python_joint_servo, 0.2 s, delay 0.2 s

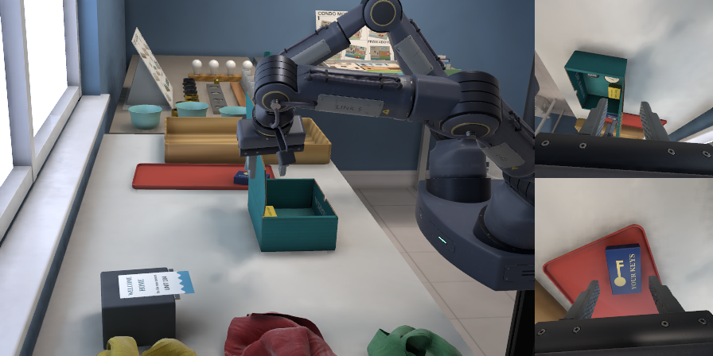R joints -14 41 -30 83 -3 49 13, 564 -288 61, 13 -5 -99, 35 94 0, 69. L joints 21 50 41 44 -16 94 -79, 605 207 206, -5 -56 -82, 100 2 -8, 45. Torso joints 424. Base. Camera 791 1366 596, -15 -93 -33, -99 15 4
right.servo_j([-0.249, 0.711, -0.529, 1.453, -0.044, 0.853, 0.227])
right.gripper.move(0.069)
left.servo_j([0.358, 0.881, 0.709, 0.774, -0.274, 1.637, -1.384])
left.gripper.move(0.045)
torso.move(0.424)
base.move(0.000, 0.000, 0.000)

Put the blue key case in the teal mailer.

right.servo_j([-0.218, 0.761, -0.514, 1.477, -0.033, 0.775, 0.221])
